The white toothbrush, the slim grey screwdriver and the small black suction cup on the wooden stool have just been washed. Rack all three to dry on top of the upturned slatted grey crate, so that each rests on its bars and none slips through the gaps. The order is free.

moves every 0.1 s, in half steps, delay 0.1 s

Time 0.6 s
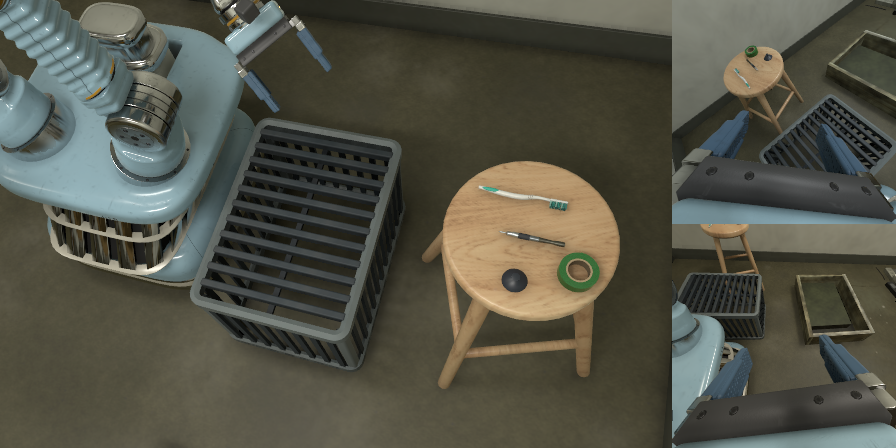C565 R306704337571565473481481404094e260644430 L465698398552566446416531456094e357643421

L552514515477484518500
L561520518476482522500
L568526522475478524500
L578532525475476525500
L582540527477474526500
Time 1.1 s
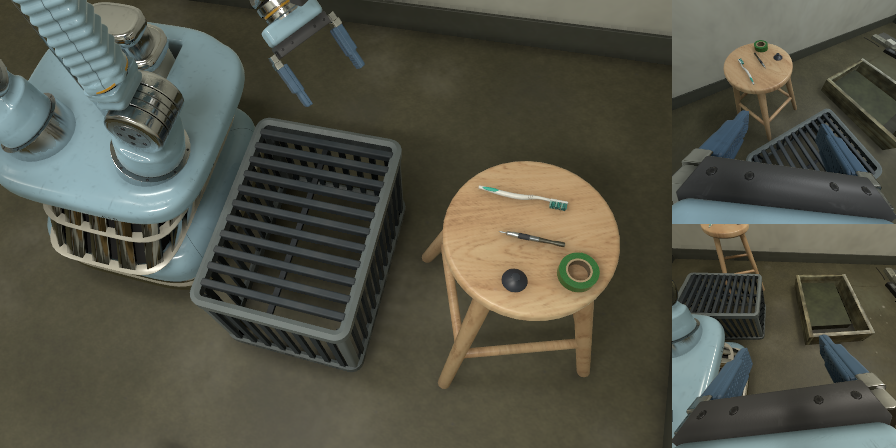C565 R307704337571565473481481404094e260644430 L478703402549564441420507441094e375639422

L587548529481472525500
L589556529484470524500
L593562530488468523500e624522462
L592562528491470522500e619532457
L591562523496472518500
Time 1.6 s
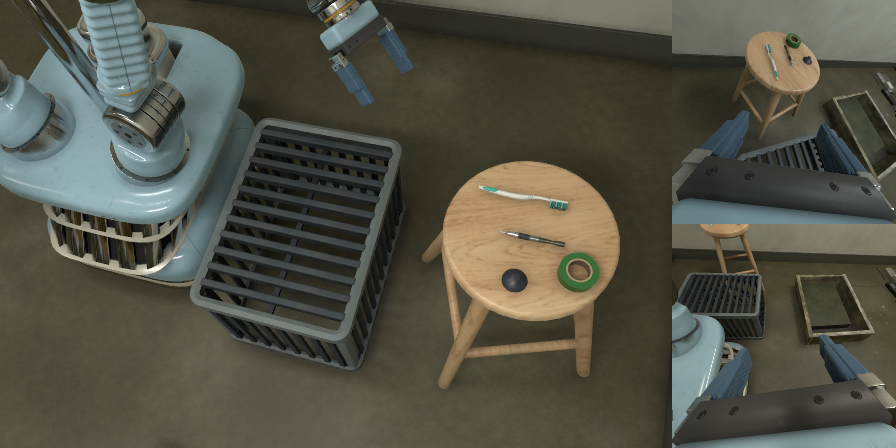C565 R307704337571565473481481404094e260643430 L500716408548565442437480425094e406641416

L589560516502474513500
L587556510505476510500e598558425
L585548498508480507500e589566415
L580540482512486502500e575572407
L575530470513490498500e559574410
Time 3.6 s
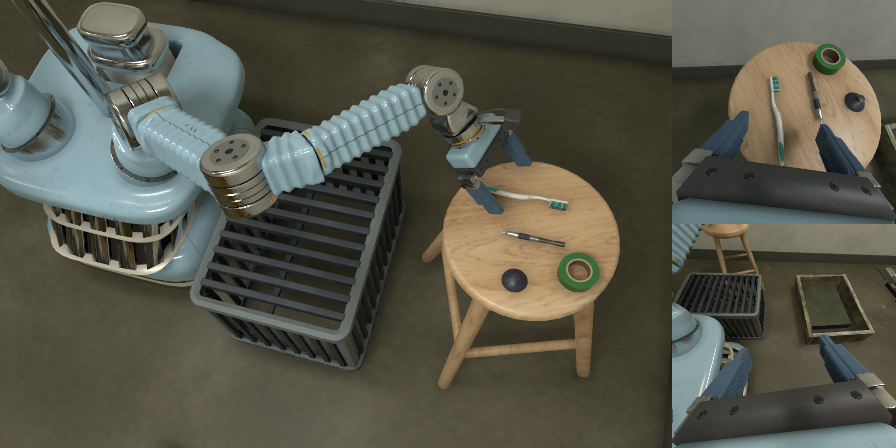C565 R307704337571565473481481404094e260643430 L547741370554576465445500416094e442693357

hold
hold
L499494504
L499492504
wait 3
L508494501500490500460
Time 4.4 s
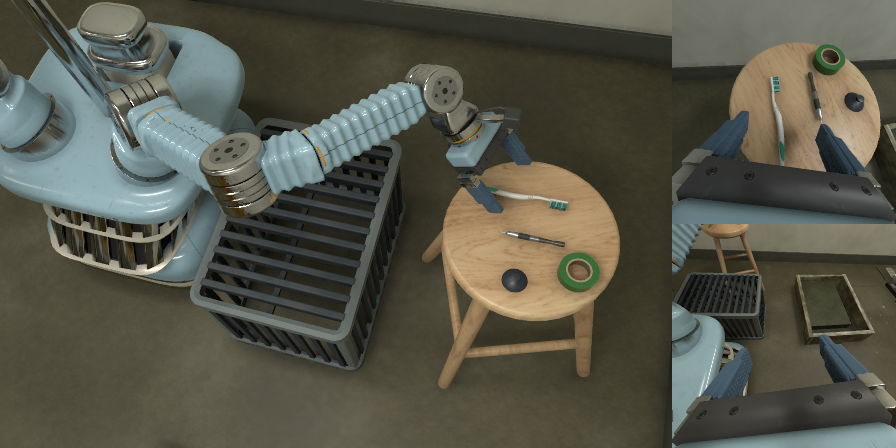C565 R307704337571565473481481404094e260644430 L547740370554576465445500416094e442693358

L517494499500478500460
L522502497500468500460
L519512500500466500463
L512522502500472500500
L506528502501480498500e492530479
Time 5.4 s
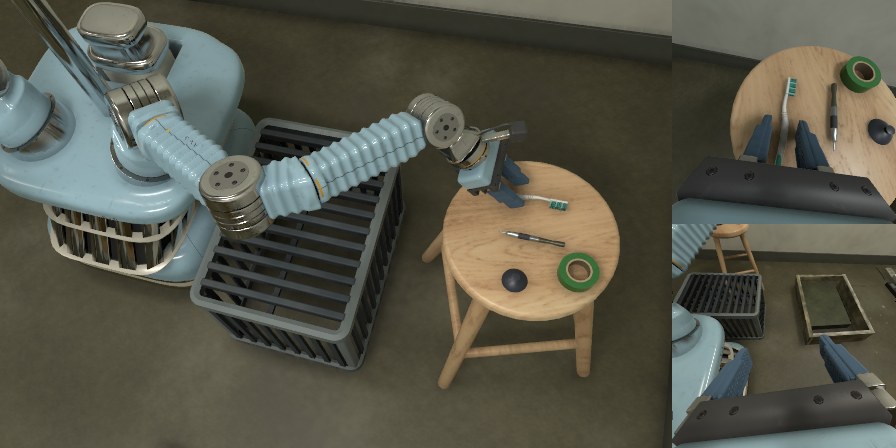C565 R307704337571565473480481404094e260643430 L551747370562576482471501404035e440700352

L499496502500500500466
hold
hold
hold
hold
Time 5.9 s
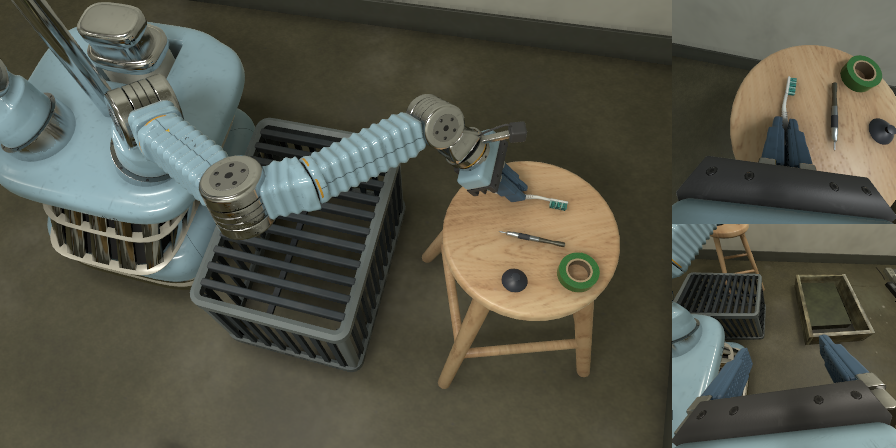C565 R307704337571565473481481404094e260643430 L551747370562576482471501404009e440700352

hold
L497494501
L497486501
L496474501
L489458501
L481446500e485472499
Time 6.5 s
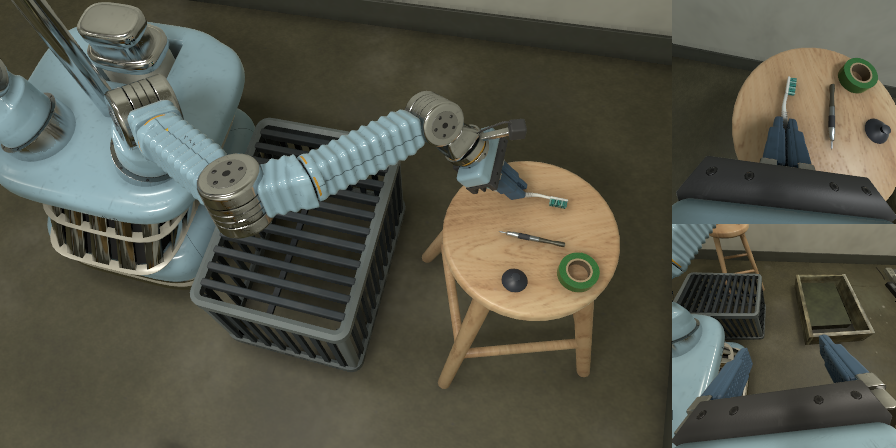C565 R307704337571565473481481404094e260643430 L550744370562576482471501404007e440698352

L474450502e477476493
L474464502e480482491
L481480500e487490494
hold
hold
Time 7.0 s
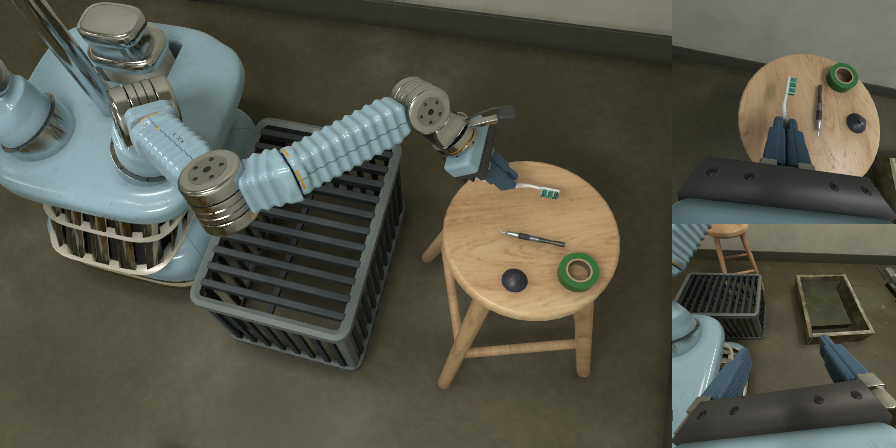C565 R307704337571565473481481404094e260643430 L545736370562576482471501404007e435693351

hold
hold
L481496500498508499500
L460496500498516499500
L431494499500526500500e465468491
L410496498499534502500e457462490
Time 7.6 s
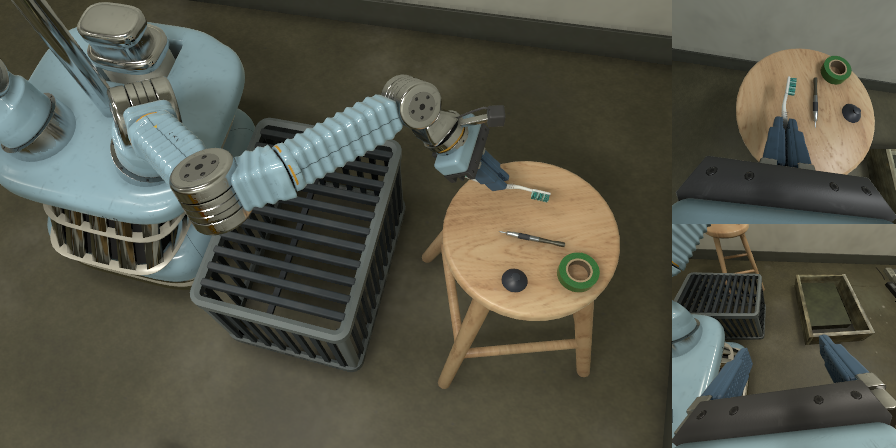C565 R307704337571565473481481404094e260643430 L542736370562576478466500406007e433691350

L396496498499540502500e453456495
L392498496499542502500e456456500
L390500496499544502500e458460501
L391504498500544500500e463464503
L389508498500544500500e465468503
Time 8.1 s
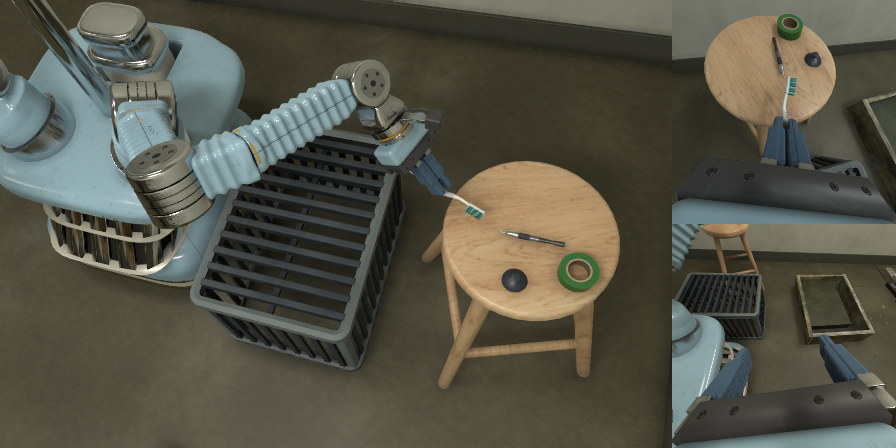C565 R307704337571565473481481404094e260644430 L515736369550576458435500424007e422681349

L389510498501544503500e467472504
L391514498501544503500e473476506
L391518498499544502500e477480505
L391524498499544502500e480484504
L393528499499544502500e484488503
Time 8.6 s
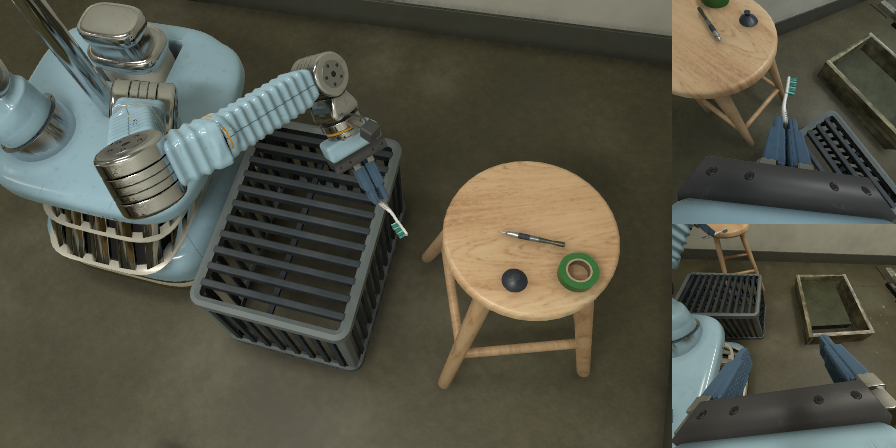C565 R307704337571565473481481404094e260644430 L488740368532576443412501452007e414674350

L395538499501544503500e492492504
L401546499501542503500e499494504
L407556501499544502500e511500504
L413564501499544502500e522508503
L424576501500544500500e537516504
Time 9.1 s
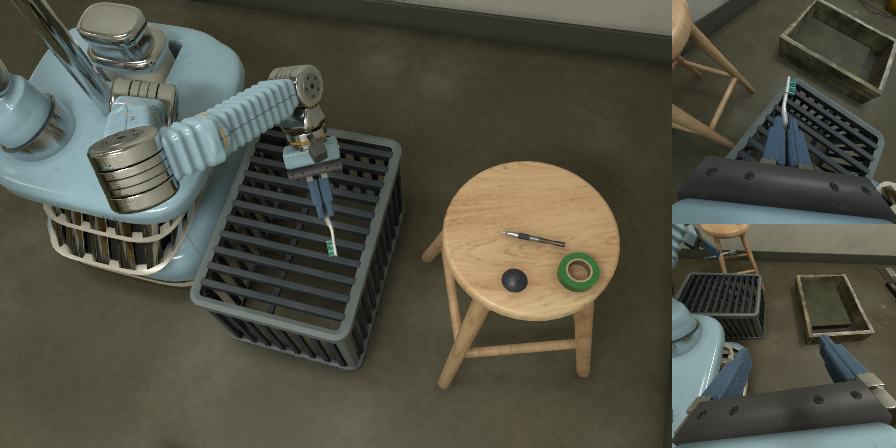C565 R307704337571565473481481404094e260644430 L464752367509576435401500486007e412672350

L435584500502544501500e546526500
L451588503502542501500e556544497
L463588505502538501500e557560491
L476582503500530500500e552564490
L487568502500522500500e541560490
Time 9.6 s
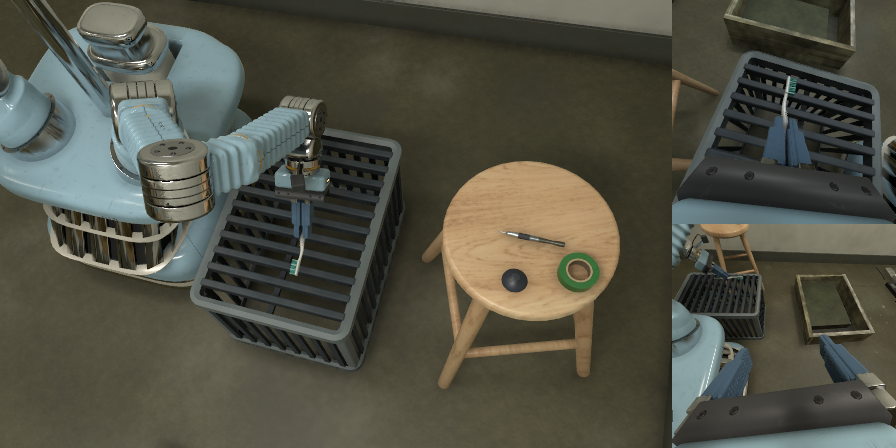C565 R307704337571565473480481404094e260643430 L450774367486576437402500522007e424680350

L493550502
L497534503
L497516501500500500500
hold
hold
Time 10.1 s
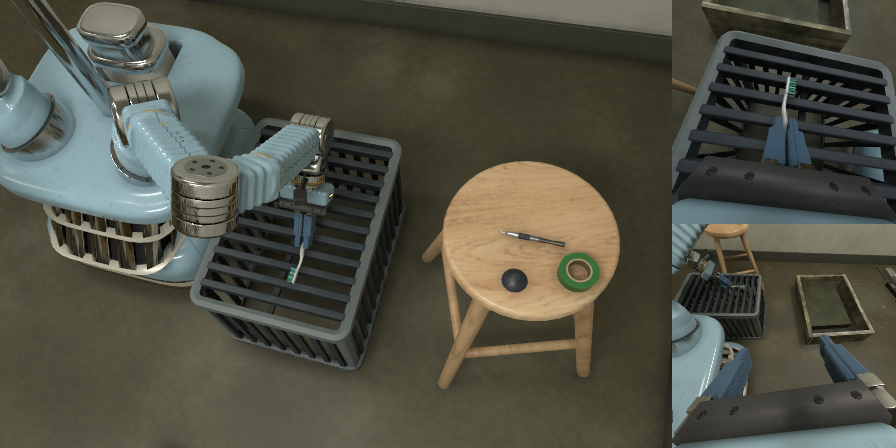C565 R307704337571565473481481404094e260644430 L449784367481576438404500528007e431690349

hold
hold
hold
L503496499
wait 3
L499496502500500500523
hold
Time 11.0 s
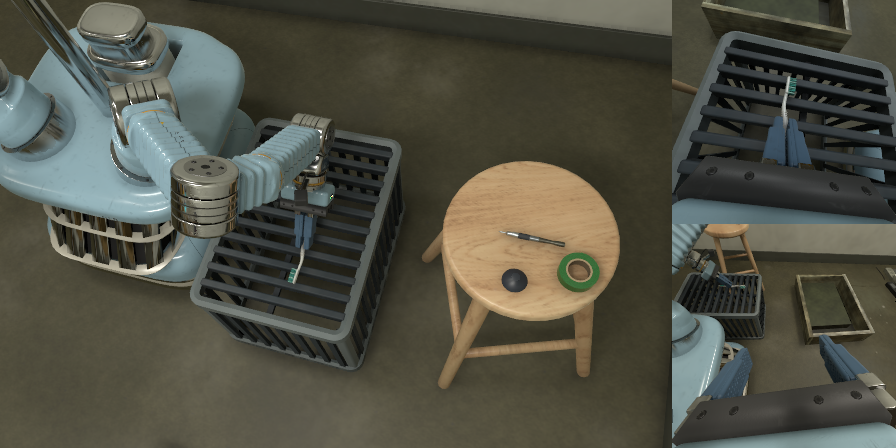C565 R307704337571565473481481404094e260644430 L449784367481576438404500528007e430690349

hold
hold
L500494500
L500478500
L503458499500498500500
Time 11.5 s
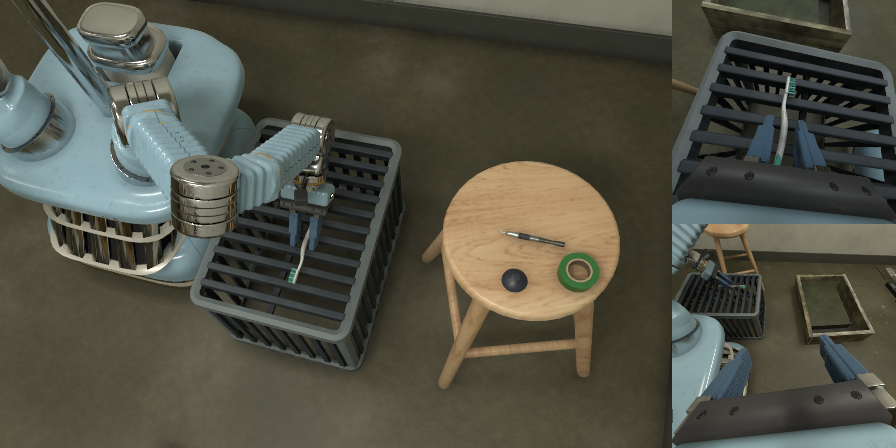C565 R307704337571565473481481404094e260644430 L449784367481576438404500528030e430690349

L513432498500486500500e467448510
L527416494500474500504e455438510
L545410491498464499500e449438513
L558410489498460499500e450448511
L571416488498456499500e454464504
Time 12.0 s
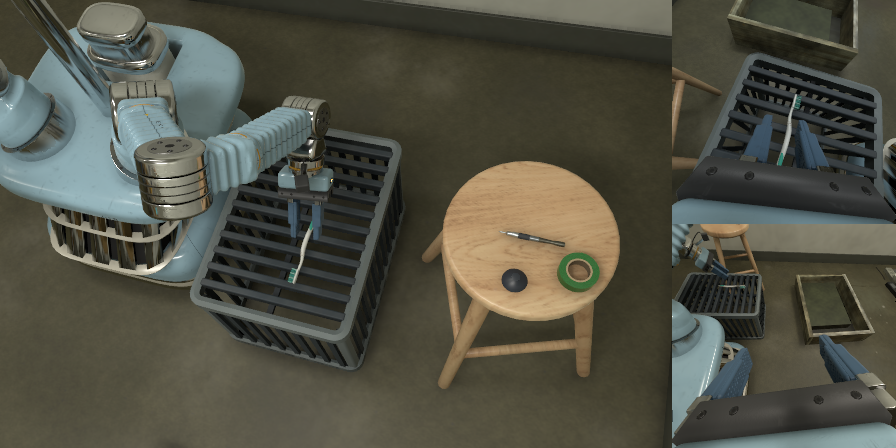C565 R307704337571565473481481404094e260643430 L453771367489576436401500517034e422678351

L580424486498456499500e463476498
L589434485498456499500e474488496
L592442484498458499500e481496494
L596448483498458499500e488502492
L600452482499458497500e492508491
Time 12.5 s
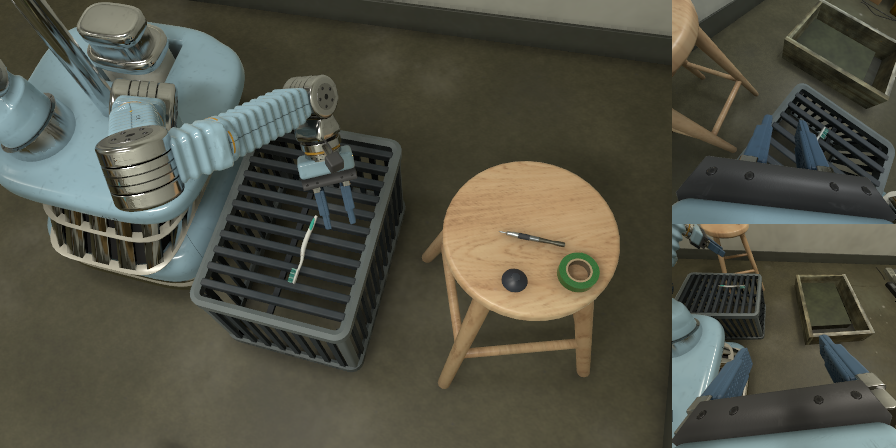C565 R307704337571565473481481404094e260643430 L474751363514576436403500478034e414672351

L600458482499458497500e499512489
L602464483499456497500e504518489
L604468483498456499500e510522489
L604472483500456500500e514526488
L606476484501456498500e521530488
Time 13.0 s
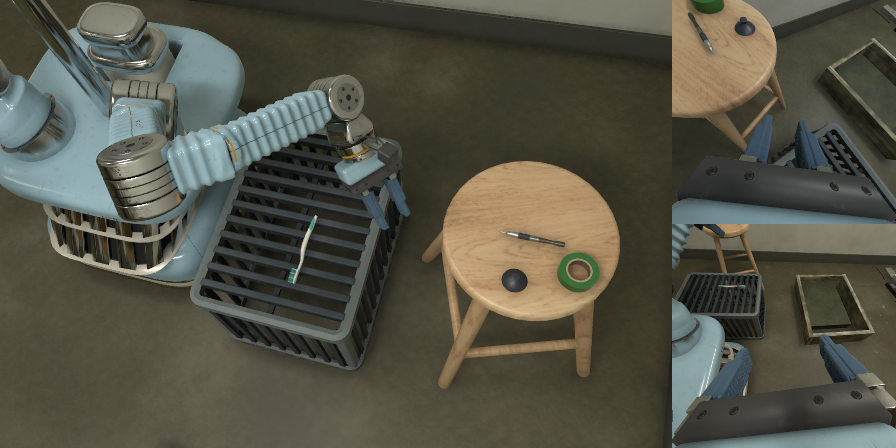C565 R307704337571565473480481404094e260644430 L499742359536576445417499444034e414675349

L606480484499456497500e525534487
L606484484499458497500e531540489
L606486484499458497500e537546491
L608492485501458498500e540552492
L606498486501456498500e546556496
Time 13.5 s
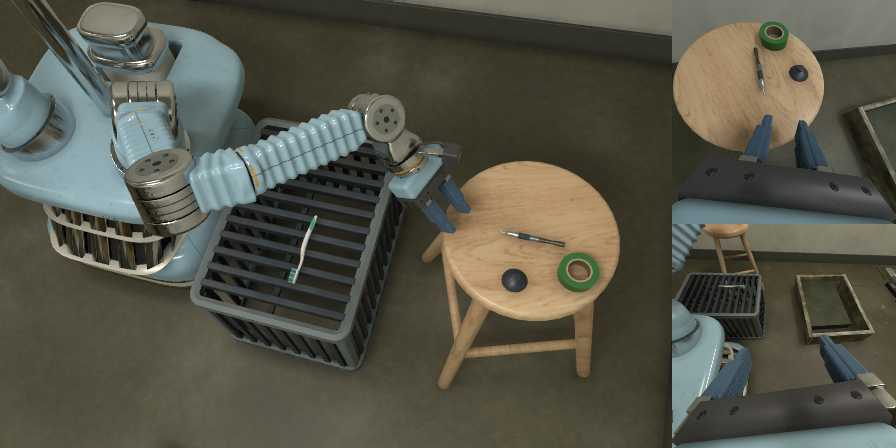C565 R307704337571565473480481404094e260644430 L525738355553576461442499419034e421684347

L599504486501460498500e548556501
L588510487499464497500e547556505
L568514493499474497500e540548507
L546516496499484497500e530538505
L523508499
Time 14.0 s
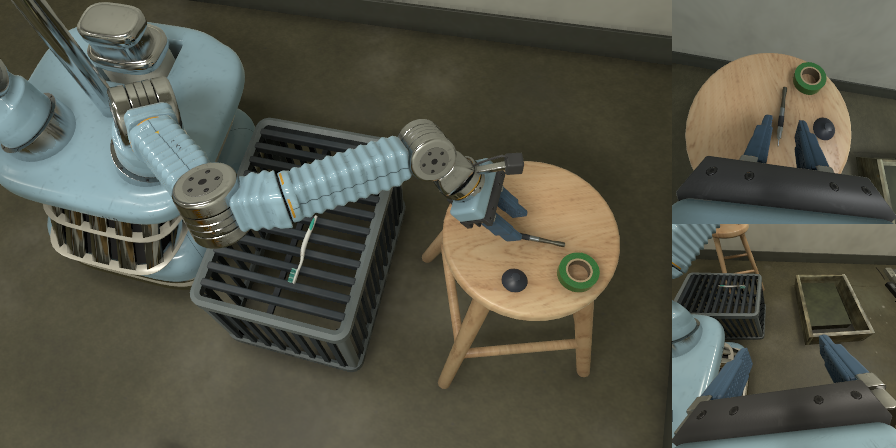C565 R307704337571565473480481404094e260643430 L548740351563575480470500405034e433696348

L509502499
hold
hold
L507502498
L514508496
L518518495
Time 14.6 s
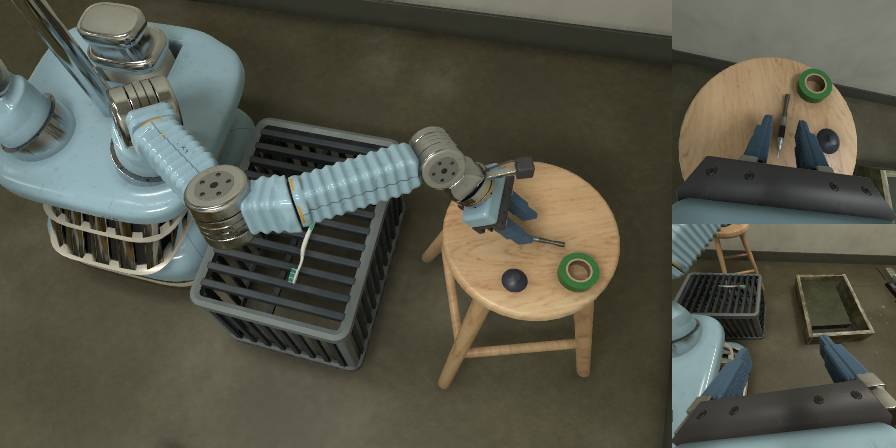C565 R307704337571565473481481404094e260643430 L551741351564575482473500404034e435699348

L515524499
L509520499
L504512501
L500504500
hold
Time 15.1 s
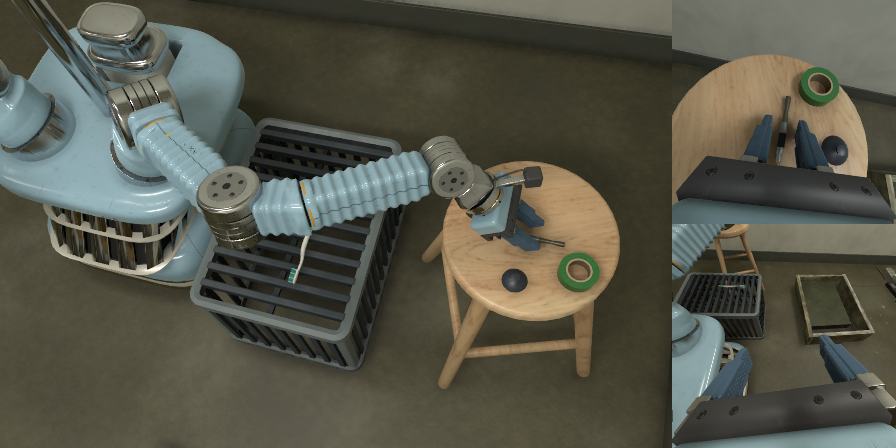C565 R307704337571565473481481404094e260643430 L555747350564575481473500404034e438702349

hold
L499496502500498500466
hold
hold
hold
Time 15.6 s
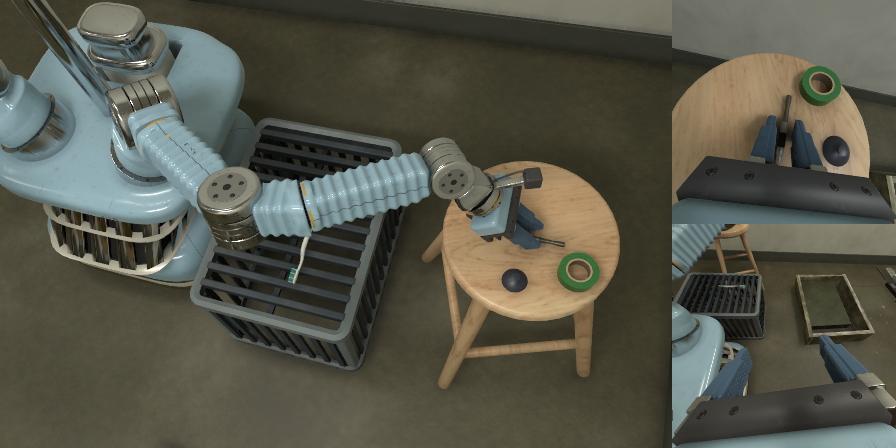C565 R307704337571565473481481404094e260643430 L555747350564575482473500404024e438703349

hold
hold
L499494502
L499486502
L497474501
L487456500e490486497
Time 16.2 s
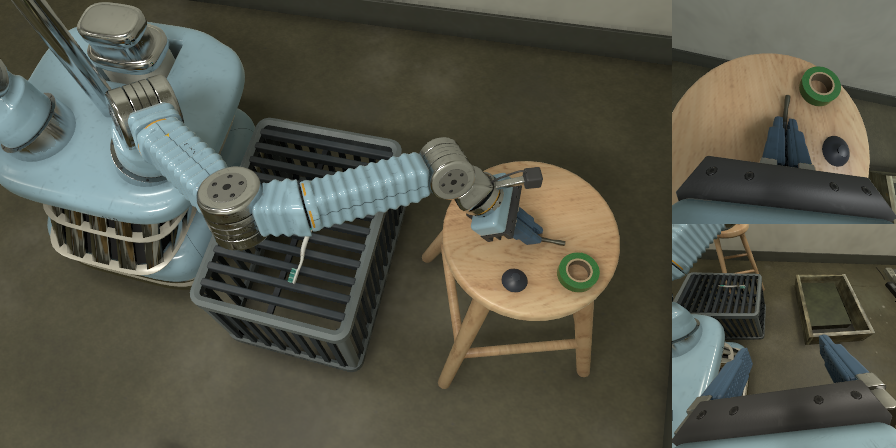C565 R307704337571565473481481404094e260643430 L555747350564575482473500404007e438703349

L479446501
L473450504
L473464504
L482480503
hold
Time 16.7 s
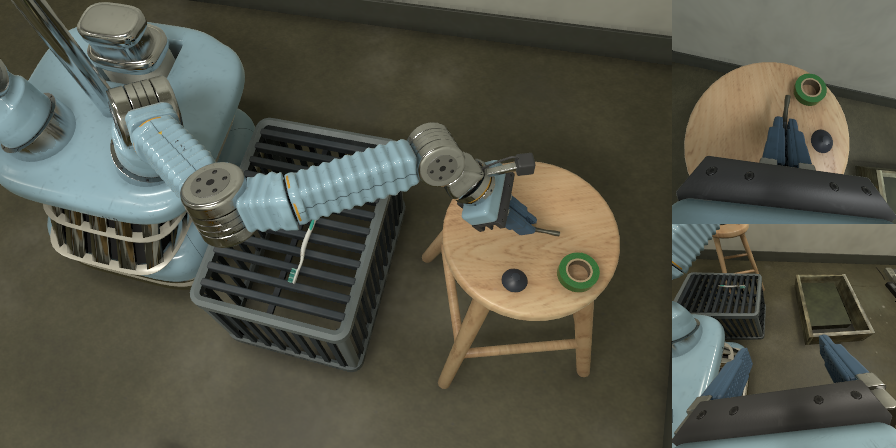C565 R307704337571565473481481404094e260643430 L551737350564575482473500404007e434697348

hold
hold
L480496502500508500500
L460494502500518500500
L432492503500528500500e456462488
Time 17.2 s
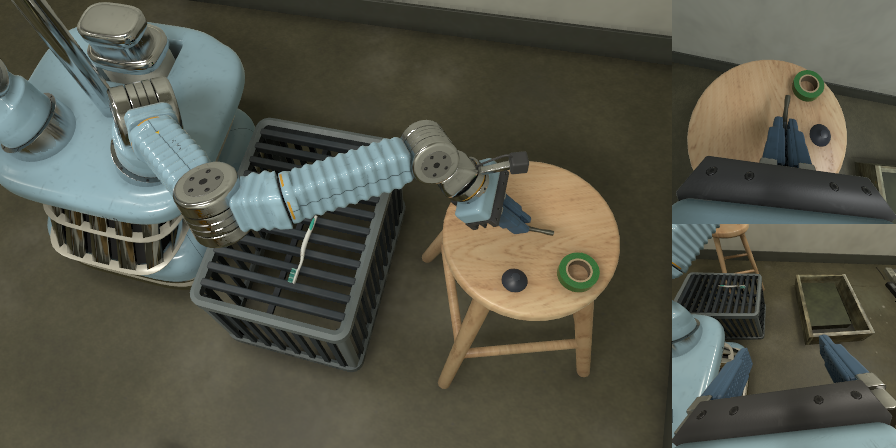C565 R307704337571565473481481404094e260643430 L547736350563575480470500405007e432695348

L412494505500536500500e449456490
L401498506500540500500e445450495
L397500506499542502500e451448503
L397502506499542502500e456452507
L395504506501544503500e460458508
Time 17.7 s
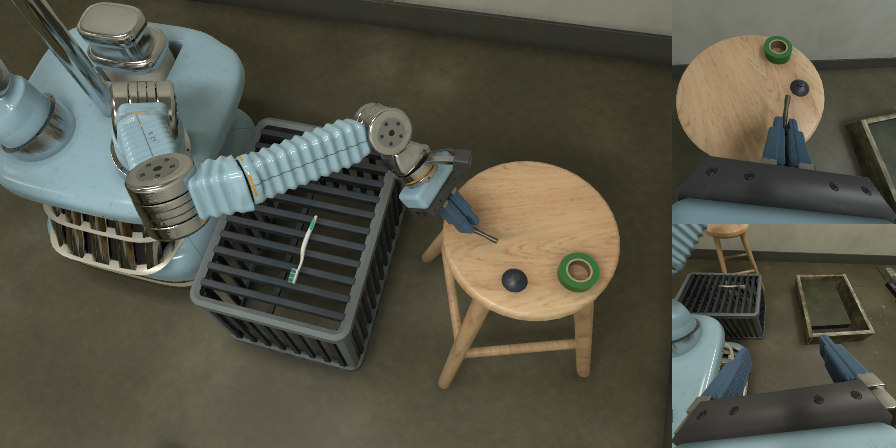C565 R307704337571565473481481404094e260644430 L525736351555574461442500418007e420684346

L395506506502544501500e463462509
L397508506500544500500e469466511
L397514506499544502500e474470510
L395520506499544502500e478476510
L399524507501544503500e482480509
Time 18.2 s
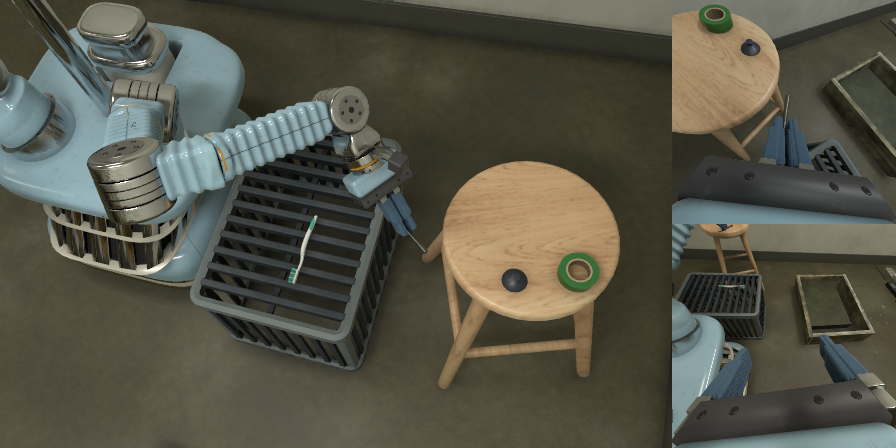C565 R307704337571565473481481404094e260644430 L499739352537575445417501445007e411675348

L399530507499544502500e489486507
L403538506499544502500
L410546506499544502500
L416556506501544503500
L422564508502544501500e526514498
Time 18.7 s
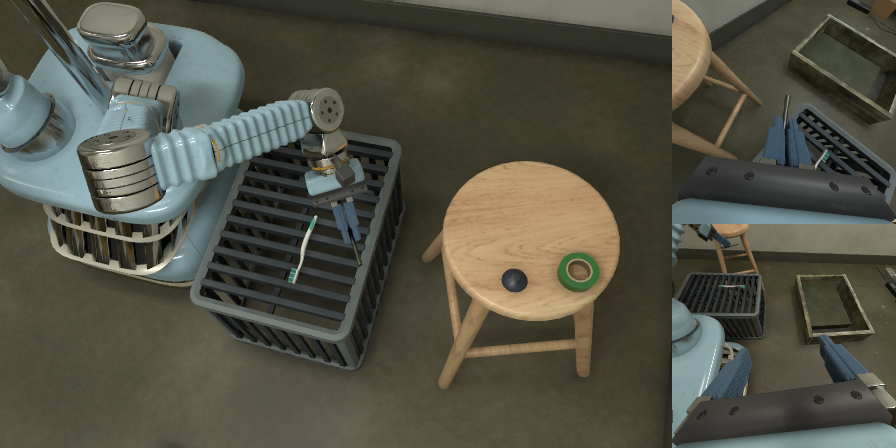C565 R307704337571565473481481404094e260643430 L476749353515574435402500478007e408671350

L432574507500542500500e538528493
L441582506500542500500e547540490
L454586504499542502500e556552489
L467586504502540501500e555562486
L478582503500534500500e549566484
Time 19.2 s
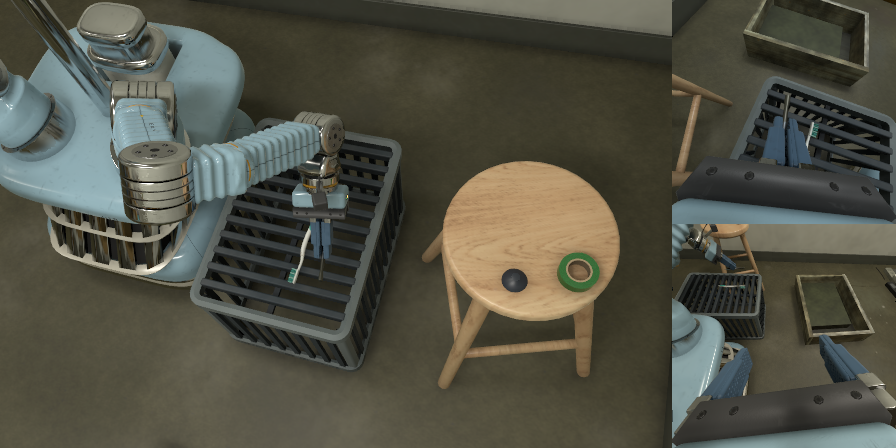C565 R307704337571565473480481404094e260643430 L461770354490575434401500515007e418678348

L486568504500522500500e536558486
L492550504500512500500e525546489
L497532503
L499514502
L500504500
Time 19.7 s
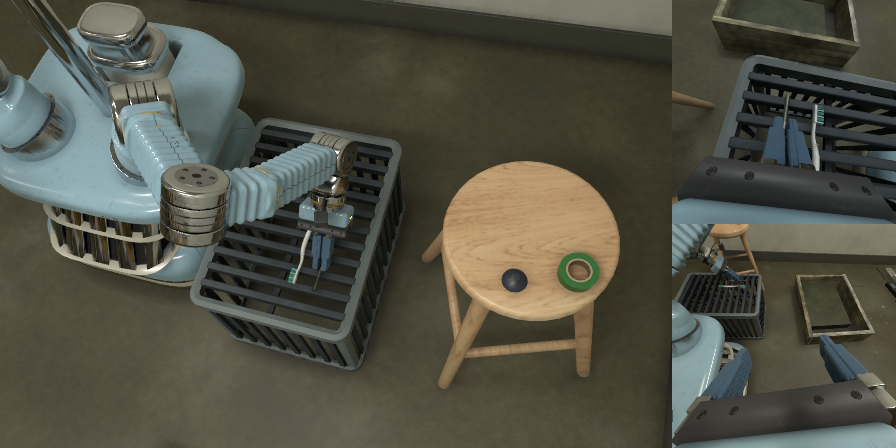C565 R307704337571565473481481404094e260643430 L458784355481575436404500529007e427691346

hold
hold
hold
L499496502500500500523
hold
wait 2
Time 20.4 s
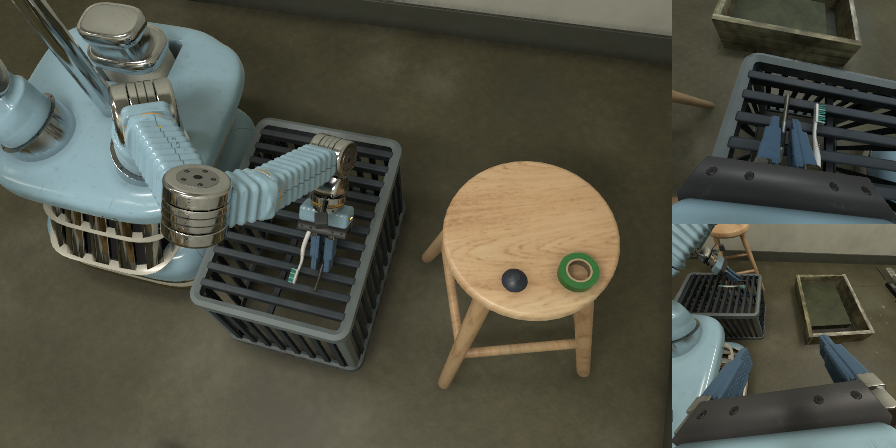C565 R307704337571565473481481404094e260643430 L458784355481575437404500529023e427692346

hold
hold
L500488500
L502472501
L507446498500494500500
L518422495500482500500e466442514
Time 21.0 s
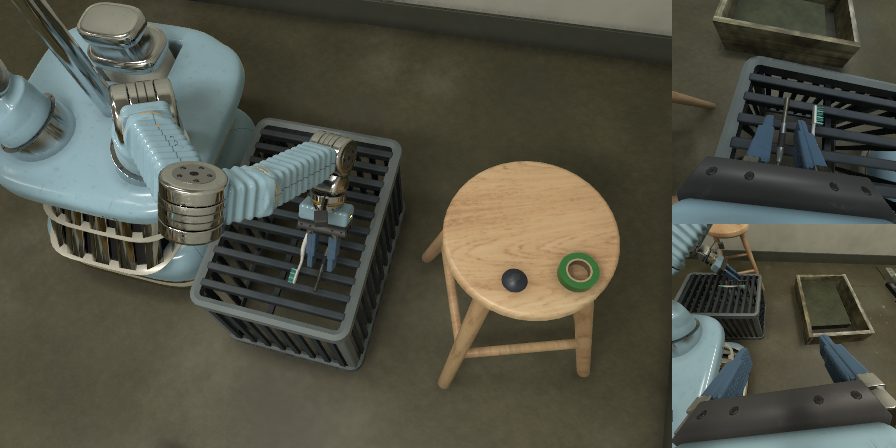C565 R307704337571565473481481404094e260643430 L459781355481575437404500528030e426690346

L532404492500472500504e455434517
L549400486500466500500e453438516
L565402481498462499500e457448515
L578410479498460499500e465464510
L589422479498460499500e477480505
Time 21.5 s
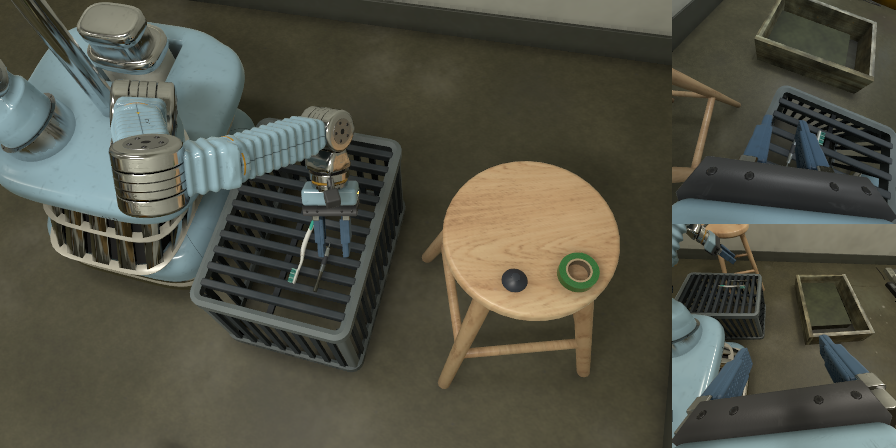C565 R307704337571565473481481404094e260643430 L470759352498575434400500502034e416675350

L597430475500460500500e487490502
L601440474500460500500e497500497
L606446471499460497500e506510494
L612454473499458497500e515518492
L612462471499458497500e521524492
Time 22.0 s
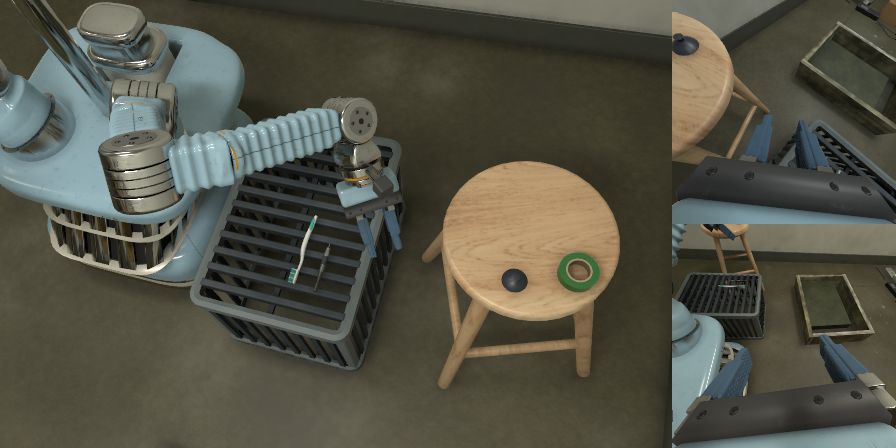C565 R307704337571565473481481404094e260643430 L495744345520575437405500469034e414673350

L612470471500460500500e528530492
L614476472501460498500e535538490
L618484473501458498500e540544492
L616490473499458497500e546550494
L607498474499462497500e549554497
